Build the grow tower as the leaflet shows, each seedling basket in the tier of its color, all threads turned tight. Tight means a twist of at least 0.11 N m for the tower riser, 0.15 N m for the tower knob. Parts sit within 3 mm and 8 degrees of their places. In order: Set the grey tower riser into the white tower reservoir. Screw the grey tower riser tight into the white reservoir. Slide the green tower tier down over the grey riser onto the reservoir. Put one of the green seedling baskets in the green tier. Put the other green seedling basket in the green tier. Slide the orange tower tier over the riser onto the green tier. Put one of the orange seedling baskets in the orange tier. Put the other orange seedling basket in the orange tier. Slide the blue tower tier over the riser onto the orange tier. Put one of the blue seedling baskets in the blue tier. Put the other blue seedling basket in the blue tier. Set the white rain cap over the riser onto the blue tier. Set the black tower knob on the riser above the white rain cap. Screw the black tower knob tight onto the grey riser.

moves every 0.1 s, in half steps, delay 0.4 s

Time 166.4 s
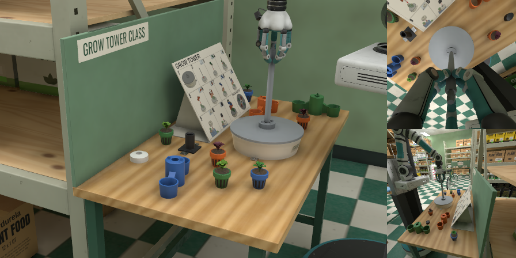C522 R562587626500600500586500449016t500483648i514495648m509513647r490514648l483494647e641462609

R503500503500606500500
R503498503500606500500l523506485
R503498503500606500500t500516491i478507485
R505498503500606500500
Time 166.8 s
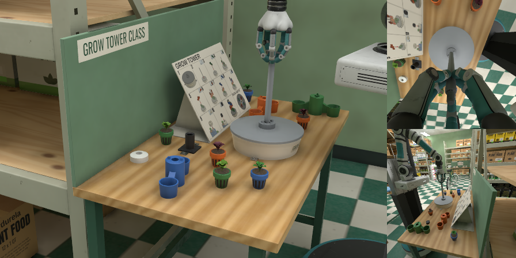C522 R562587626500600500528500404014t500486647i513496647m508512646r491514648l484496647e641462609

R505498503500608500500
R505500503498608500500
R505500503498606500500m487482485r513477483l523505485
R505498503500606498500
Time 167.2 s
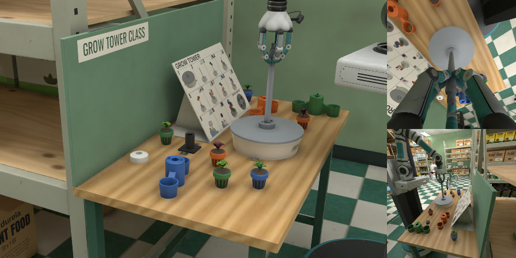C522 R562587626500600500451500413014t500486646i513496647m508512646r491514648l484496647e641462609

R506498501500606498500
R506498501500606500500
R505498503500606500500
R505498503500606498500
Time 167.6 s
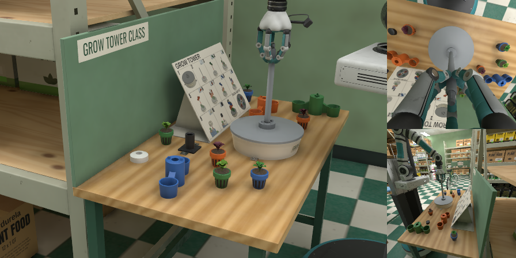C522 R562587625500600500407500464014t500486647i513496647m509512646r492514648l485496646e641462609

R508498502499606498500
R508498502500606500500m485483486r512476484l522505486
R508498502500606500500
R508498502500606500500
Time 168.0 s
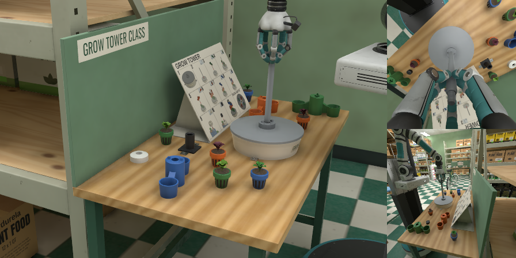C522 R561587625500600500413500550014t500486647i513496647m509512646r492514647l485496646e641462609

R508500502500606500500
R506500501500606498500
R506498501499606498500
R506498499498606500500
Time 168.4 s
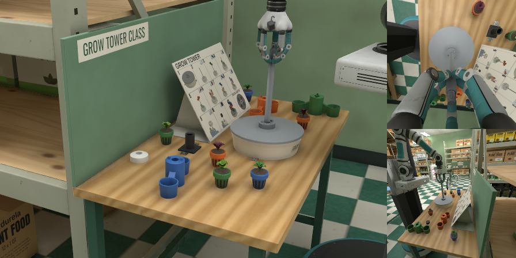C522 R561587625500600500474500597014t500486647i513496647m509512646r492513647l485496646e641462609

R506500499500606500500
R506500499500606500500i478509485m486484486r512476483
R506498501500606500500
R506498501500600498500
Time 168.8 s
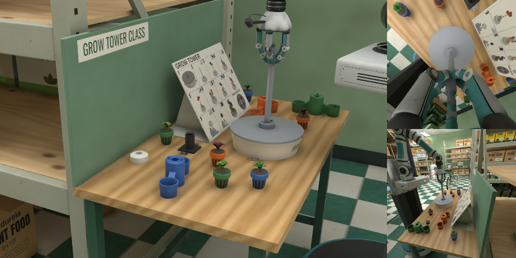C522 R561587626500600500550500586013t500485647i513496647m509512646r492513647l485495646e640462610

R504498499500564498500
hold
hold
hold
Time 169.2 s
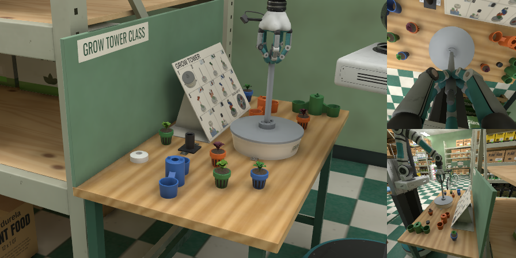C522 R561588626499600500597501525013t500485647i513496647m508512646r491513647l485495647e641462609

R504498499500496500500t500509495i488504493m493491494r507487492l512503493
Rt500499500i499500500m500499500r500499500l501500500
R504498499500496500500i501500500m500501500r500501500l499500500
Rm500501500r500501500
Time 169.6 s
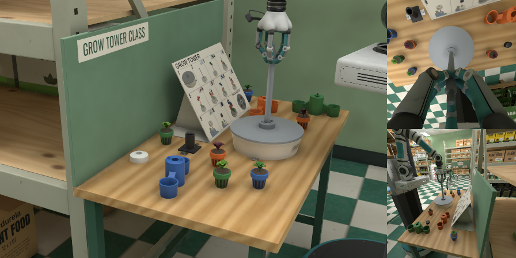C522 R561588626500600500600500497013t500485647i513496647m508512646r491513647l485495647e640462609

Rt500500499i500500499m500501499r500501499l500500499
Ri500500499m500501499r499501499l499500499
R504500501t500496499i504499499m503504499r497504499l496499499
R504500501500492500500t500493499i508498499m504506500r496505500l493499500
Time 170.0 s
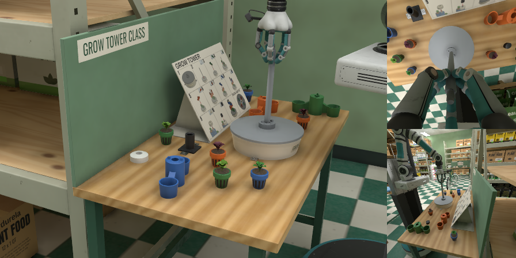C522 R562587626500600500600500499017t500483648i515495648m509513647r490514648l483494647e641462609

R502498500500458500500m504505501r497503500l495499500
R502498500500420502500t500498500i504499500m502502501l498500500
R502498500500402502500i501499500l501500500
R502498500500396500500i499500500
R502498500500394500500
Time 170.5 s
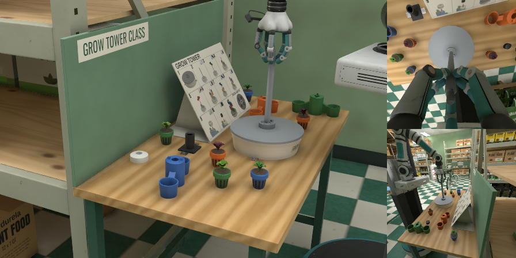C522 R562588626500600500600500501025t500479647i518494646m511516645r488517647l480493646e640462609

R502498499500394500500
R504498501500394500500
R504498501500394500500
R504500501500394500500
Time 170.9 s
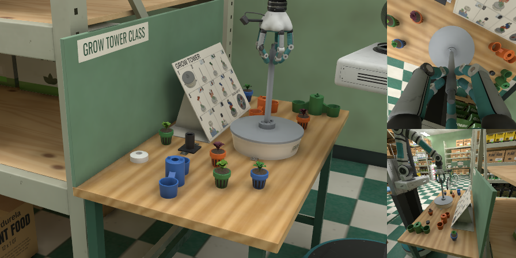C522 R562588625500600500578500563029t500477647i522493646m513518646r486518647l478493646e641462609

R504500501500394500500
R504498501500394500500
R504498501500394500500
R501498502500394500500
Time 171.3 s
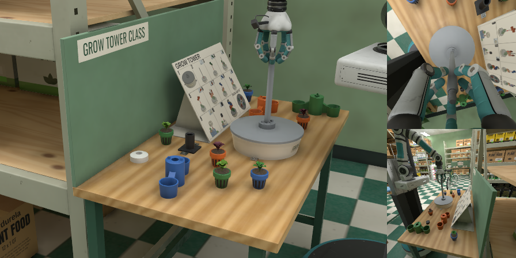C522 R562587625500600500510500599029t500477647i521493646m513518646r486518647l479493646e641462609

R501498502500394500500
R501498502500394500500
R504500501500394500500
R504500501500394500500
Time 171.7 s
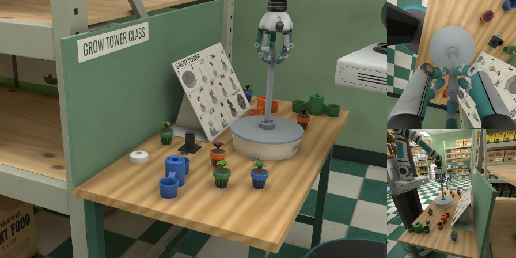C522 R562588625500600500444500583029t500477647i521493646m513518646r486518647l479493646e641462609

R501498502500392500500
R501498502500394500500
R501498502500394500500
R502498500500394500500
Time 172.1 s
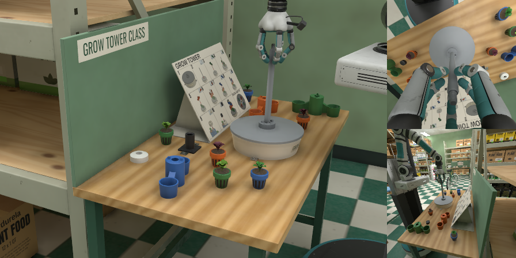C522 R562588626500600500402500519029t500477647i521493646m513518646r486518647l479493646e641462609

R501498502500394500500
R501498502500394500500
R502500500500394500500
R502500500500394500500
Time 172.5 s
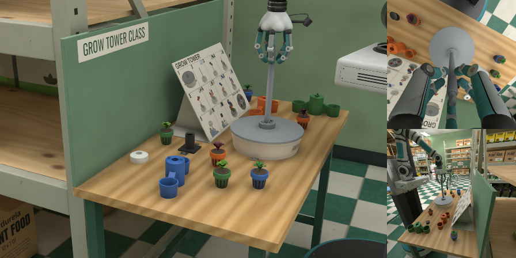C522 R562588626500600500424501435029t500477647i521493646m513518646r486518647l479493646e641462609

R502498500500394502500
R500498500500394502500
R502498500500394500500
R502498500500394500500
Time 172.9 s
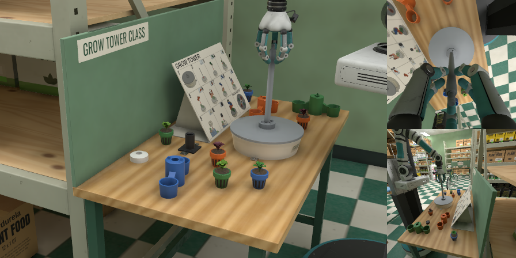C522 R562588626500600500492500400029t500477647i521493646m513518646r486518647l479493646e640462609

R502498500500400500500
R502498500500438502500
R502500500500478502500
R502500500500496500500
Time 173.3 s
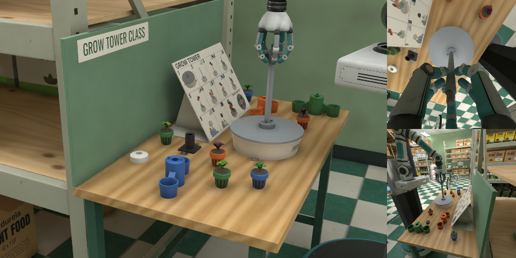C522 R562588626500600500558500418029t500477647i521493646m513518646r486518647l479493646e640462609

R502498500
hold
Rt500502500i499500500m499499500r502498499l501501500
R504498501500504500500t500505500i496501500m497496500r504495499l504502500
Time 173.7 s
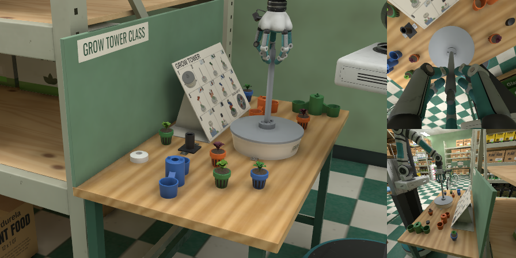C522 R562588626500600500593500463029t500477647i521493646m513518646r486518647l479493646e641462609

Rr503496500
Rt500505500i496501500m497496500r503496500l505501500
Rt500505500i495501500m497496500r503496500l505501500
Rt500500499i496502500m497496500r503496500l501500500
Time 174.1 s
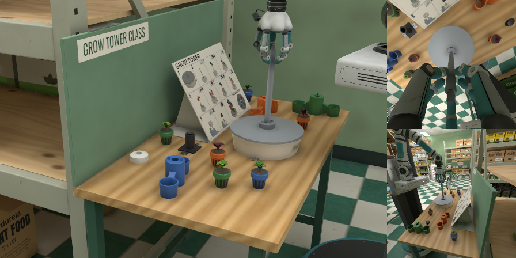C522 R562588626500600500593500463027t500478647i521493646m513518646r487517647l479493646e640462609

R502500500500508500500t500499500i495502500m497496500r500500499
R501500502500542500500t500502499i499501499m499499499r501498499l502501499
R501500502500580500500t500509497i492503495m495493495r506491495l511503495
R503500503500600500500t500515493i484506489m490486489r512484489l519506489
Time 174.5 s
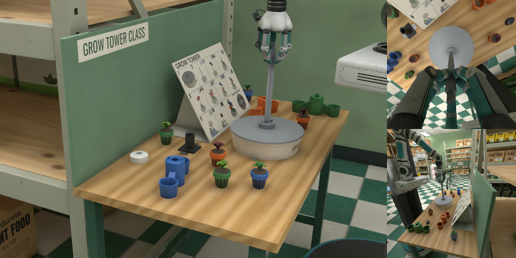C522 R562587626500600500592500462017t500483647i516495647m510513647r490513647l483495647e641462609

R503500503500606500500t500517491i479507486m486481485r515479484l524507485
R503500503500606500500
R503498503500606500500t500515491
R503498503500606500500i481507487r513479484
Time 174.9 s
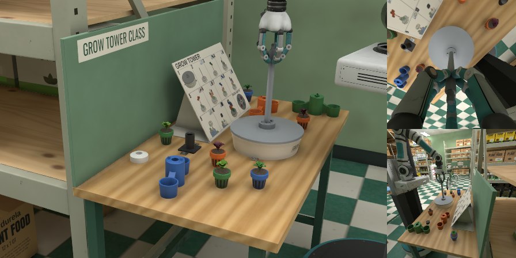C522 R562588626500600500570500429015t500484647i514495646m509512646r491513647l483495647e640462609

R505498503500606500500
R505498503500606500500
R505498503500606498500
R505498503500606498500m487483486l522505486
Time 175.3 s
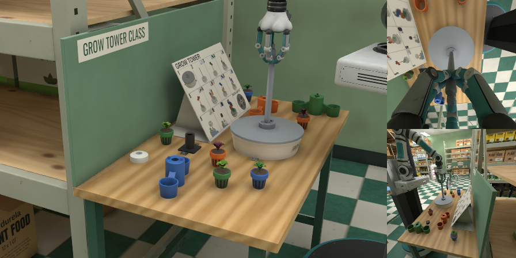C522 R562588626500600500499500400013t500485646i513496646m509511646r492513647l484496646e640462609

R505498503500606500500
R505498503500608500500
R507498504500608500500
R508498502500606498500
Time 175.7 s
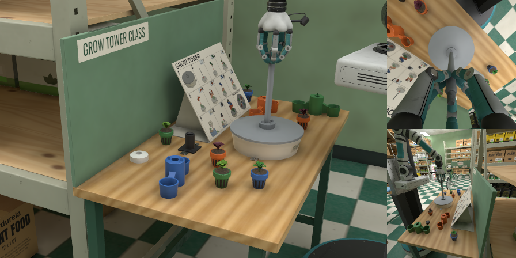C522 R562588625500600500428500430013t500486646i513496646m509512646r492514647l484496646e641462609

R508498502499606498500
R508498502498606500500
R508498502500606500500m485483485r512477483
R508498502500606498500
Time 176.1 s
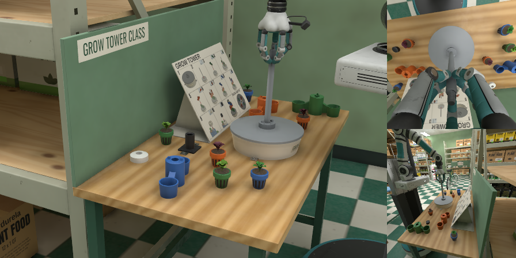C522 R562588625500600500400500503014t500486646i513496646m509512646r493514647l485497646e641462609

R506498501500606498500
R508498502500606500500i481508487m485483486l521506486
R508498500500606500500
R506498499498606500500
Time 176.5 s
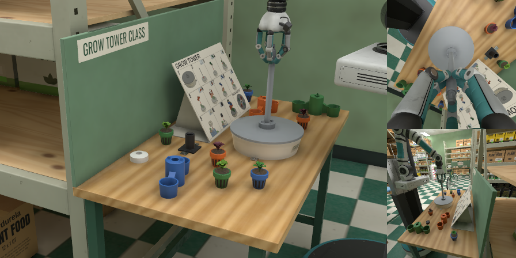C522 R561588625500600500431500573013t500485646i514496646m509512646r493514647l485496646e641462609

R506498501498606500500
R506498501500606500500
R506498499500606498500
R506498499500608500500
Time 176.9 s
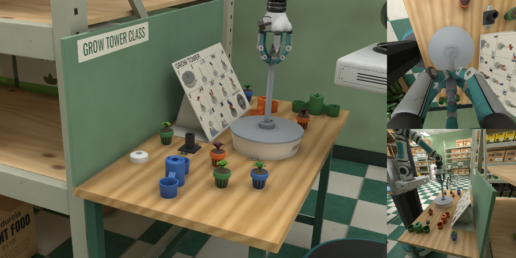C522 R561588625500600500503500600013t500485646i514496646m509511646r492513647l485496646e640462609

R506498501500608500500
R504498501500606500500t501515491i482508488
R504498501498598500500
R504498501500562500500
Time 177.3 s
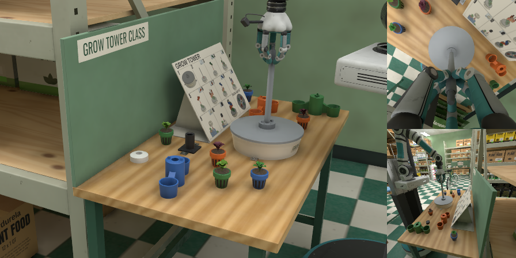C522 R561588626500600500566500575013t500485646i514496646m509511646r492513647l485496646e640462609

R504498501500524500500
hold
Rt501511494i489507493m489489491r509483489l515505491
R504498501500498500500t501508496i492505495m491492494r507487492l512504494
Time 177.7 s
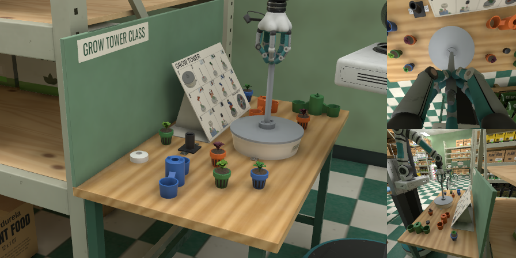C522 R561588626500600500600500501013t500485646i513496646m509511646r492513647l485496646e640462610

R504498501500496500500t500503498i497502498m497497498r502495497l504501498
R504498501500496500500t500500499i500499500m501500500r501500500l501500500
Rt500500499r500501500l500500499
Rt500500499i501500500m500501500l500500499
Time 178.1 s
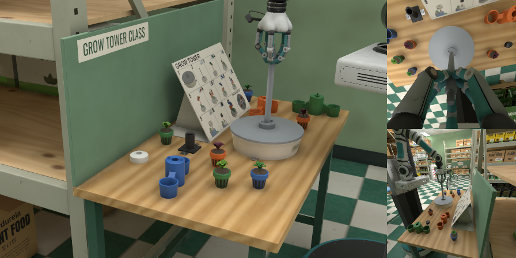C522 R561588626500600500600500497014t500485646i514496646m509511646r492513647l484496646e640462610

Rt500500499m500501499r500501499l499500499
Rt500498499i503500499m502503499r498502499l498500499
Rt500495500i506499500m503505500r496505500l495499500
R502498499500492500500t500495500r496504500
R502498499500456500500t500497501l498499501
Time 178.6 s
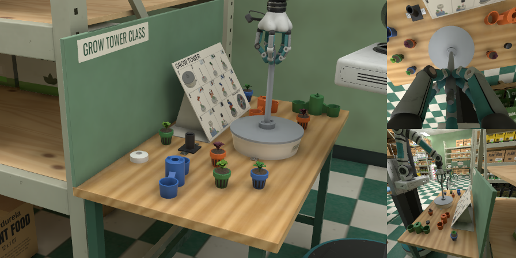C522 R562588626500600500600500499017t500482646i515494646m510513647r491514647l482494647e640462609

R502498500500418500500
R502498500500400502500m501501500
R502500500500394502500
R502500500500392500500r500499500
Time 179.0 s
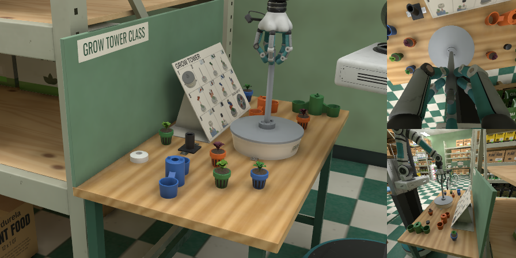C522 R562588626500600500600500505027t500477646i520494646m512517646r487518646l478493646e640462609

R502498500500392500500
R504498501500392500500
R504498501500392500500
R504498501500392500500
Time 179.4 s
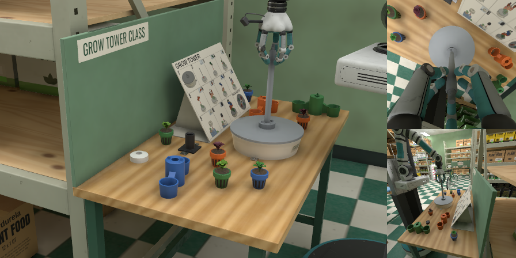C522 R562588625500600500570500571029t500477647i521494646m513518646r487519646l478493647e640462609

R504498501500392502500
R504498501500392502500
R504498501500394500500
R501498502500392500500
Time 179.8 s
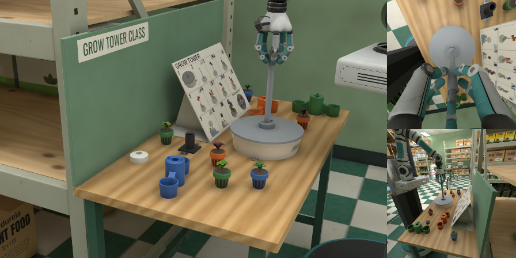C522 R562588625500600500497500600029t500477647i521494646m513518646r487518646l478493647e640462609

R501500502500392500500
R501500502500392500500
R504498501500392500500
R504498501500392500500
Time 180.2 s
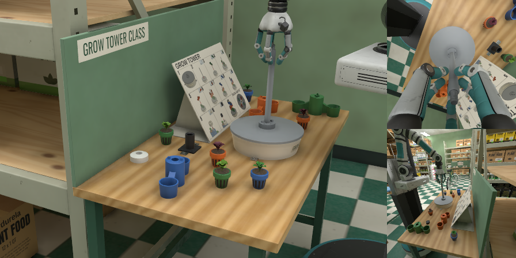C522 R562588625500600500426500568029t500477647i521494646m513518646r487518646l478493647e641462609

R501498502500400500500
R501498502500438500500
R502500500500478500500
R504500501500496500500
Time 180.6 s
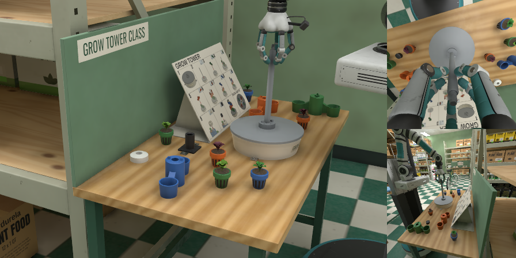C522 R562588626500600500400500494029t500477647i521494646m513518646r487518646l478493647e640462609

hold
R502498500
hold
hold
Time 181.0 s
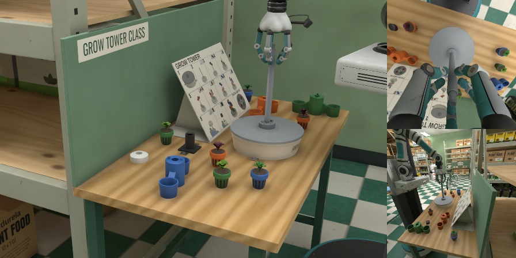C522 R562588626501600500410501457029t500477647i521494646m513518646r487518646l478493647e640462610

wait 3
R502500500500502500500t500504499i497501500m498498500r502498500l504501499
R502500500500504500500t500505500i496501500m497496500r503496500l506502500
Rt500505500i496501500
Rt500504500i495501500m497496500r503496500l505502500
Rt500505500i495501500m497496500r500500499l506502500
R504498501500506502500t500505500i495501500m500500499l506502500
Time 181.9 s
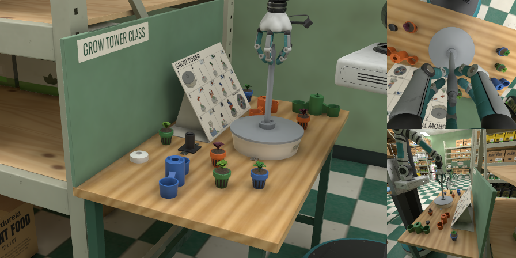C522 R562588626501600500409501457028t500478647i521494646m513518646r487517646l479493647e640462610

R504498501500540500500t500505500i495502500m500501499r500501499l501500499
R502500500500576500500t500504498i494502497m495493496r504494497l509503495
R502500500500594500500t500512492i481506487m485481487r512483489l522505486
R502500500500598500500t500520486i471510477m479472477r518474479l533509476
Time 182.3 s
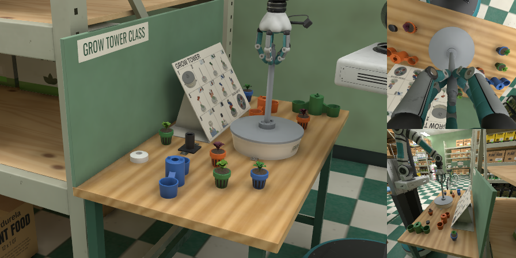C522 R562588626501600500409501459018t500485647i515495647m511514648r489515647l485495648e640462610

R502498500500600500500t500522484i468511473m477471473r520473476l535510472
R502498500500600500500r519474477l534510472
R502498500500600500500i469512473
R501496502500602500500m477473474
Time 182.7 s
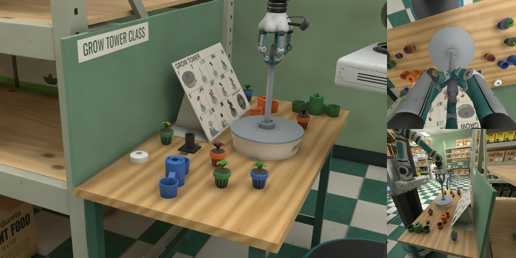C522 R562588626500600500401501513015t500488646i513495647m511513647r490514646l487496647e640462610

R501496502500602500500m476474474
R501496502500600500500i470514473m474475474r516473477l534507472
R500496502500600500500i470516473m471477474r513472478l533505473
R499496504500602500500i471518473m469480474r510470478l533502474
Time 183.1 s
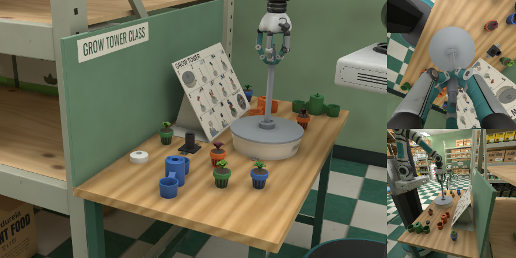C522 R562589625501600500436501577014t500488646i513494646m512512646r492514645l487497647e640462610

R499496504502602500500i471520473m467481474r508469478l533499474
R499496506502602500500t501521485i472522473m465483474r506469479l533497475
R496496507501600502500t501521485i473524473m462485474r502468479l532492476
R496494507500596500500t502521485i474526474m460488475r498466480l532487477
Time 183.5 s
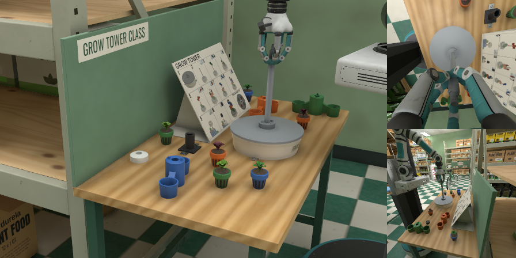C522 R562589625501600499505501600015t500489645i511491646m517507646r497516644l489501646e640462610

R498494510500580500500t502521485i475528474m459492476r495465480l532483476
R497494512502564500500t503521485i476530474m456495476r492464480l531480477
R497492514504546501500t500520486i473519476m467488479r501472483l526498479
R498492516502530500500
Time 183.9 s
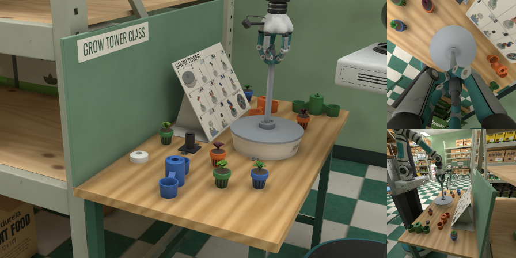C522 R562589624500600499570501571016t500489645i510488645m521500643r506517642l492505643e640462609

R498492516502518500500
hold
R500492516504506499500
hold
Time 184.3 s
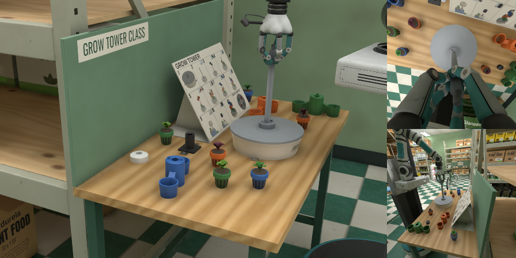C522 R562589623500600499592501539018t500491644i509487644m522495642r512516640l496509641e640462609

hold
R500490516t500515490i479515483m475490484r500479487l517499486
Rt500505497i492505496m492496496r500493497l507499496
R500488518t500499500i500501500m500501500r499500500l500499500
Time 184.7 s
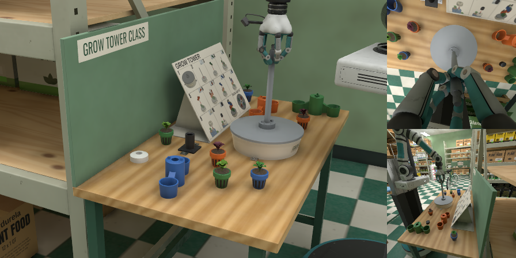C522 R562589623499600499594501533018t500491644i509487644m522495642r512516639l497509640e640462609

Ri500500499m500501500r499500500l500499500
R499492514m500501500r500501500l501499499
R500496508t500503497i498502498m501501499r499502500l503500497
Rt500502497i500502498m502502499r498503500l503499496
R501492506t500497498i505502499m500510502r490504503l495494498
R501472506t500491499i509503500m498516504r482506505l487488501
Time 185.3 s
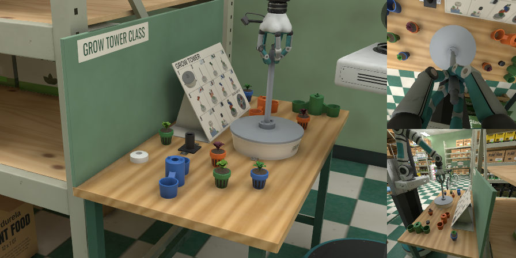C522 R562589624500600499594501533022t500486646i512484646m523496642r511516640l493509642e640462610

R501448504t500486500i512502501m500518504r482508506l480485502
R502424500t500485501i514502502m499518503r483509504l477485502
R504416501t500487501i514501501m501517501r484508502l485488502
R514434518498496500500t500490501i513500500m502515500r486508501l491493502
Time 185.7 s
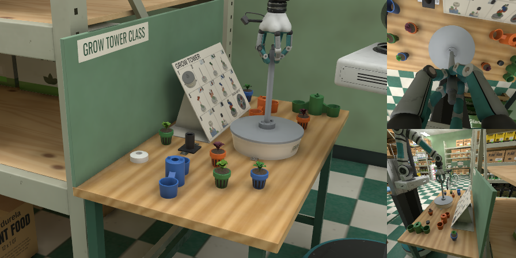C522 R562588625500600500595500532025t500482645i515485645m524500642r508519640l488508642e640462610

R527464541498494500500t500490501i512498500m504513500r488508501l493496502
R541498569500490500500t500491500i511497500m505511500r492508500l493498501
R551526590500486498500t500495500i507498500r495505500
R551552600500482498500t500498500i503499500l497499500
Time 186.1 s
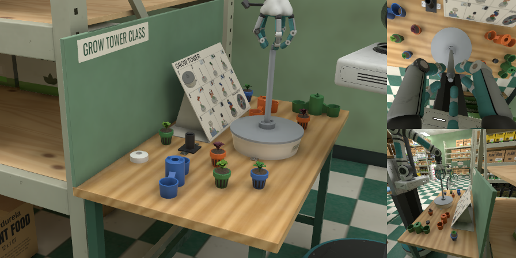C522 R562574626499600500595500532047t500466646i530488647m521522646r486527646l465491645e649461608

R549568600502480500500
R545576597502480500500
R546580595502482500500
R544580594502482500500
